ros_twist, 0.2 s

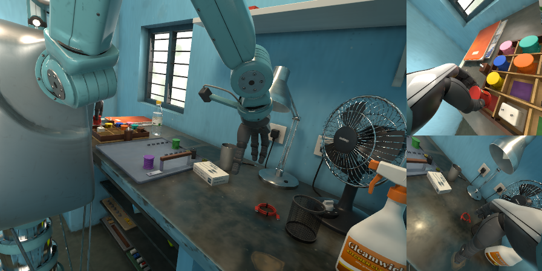R 302 -500 206, 0 0 -100, 100 0 0, 96, tips 15 -12 123, 21 106 124, 4 106 125. L 447 467 102, 0 5 -100, -64 -77 -4, 29, tips 15 -24 124, 21 -67 125, 4 -69 125. Base. Camera -135 -672 376, 79 56 -25, 60 -79 13

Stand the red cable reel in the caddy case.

right_twist: {linear: {x: 0.000, y: 0.000, z: 0.000}, angular: {x: 0.00, y: 0.00, z: 0.00}}
right_gripper: {position: 0.096}
right_thumb: {thumb_x: 0.000, thumb_y: 0.000, thumb_z: 0.000}
right_index: {index_x: 0.000, index_y: 0.000, index_z: 0.000}
right_middle: {middle_x: 0.000, middle_y: 0.000, middle_z: 0.000}
left_twist: {linear: {x: 0.000, y: 0.019, z: -0.153}, angular: {x: -0.01, y: -0.04, z: 0.10}}
left_gripper: {position: 0.014}
left_thumb: {thumb_x: 0.003, thumb_y: -0.022, thumb_z: -0.013}
left_index: {index_x: -0.001, index_y: 0.015, index_z: -0.009}
left_middle: {middle_x: 0.000, middle_y: 0.000, middle_z: 0.000}
cmd_vel: {linear: {x: 0.000, y: 0.000}, angular: {z: 0.00}}
